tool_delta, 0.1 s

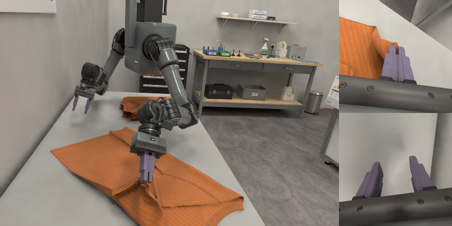R -420 475 1231, -24 95 -20, -93 -28 -25, 49. L -31 413 592, 3 62 -79, -90 -33 -30, 3. Base. Camera 1344, 3 35 94, 100 -8 0

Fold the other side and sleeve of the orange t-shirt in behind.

R501501495 L499500501500500500497 B500500500
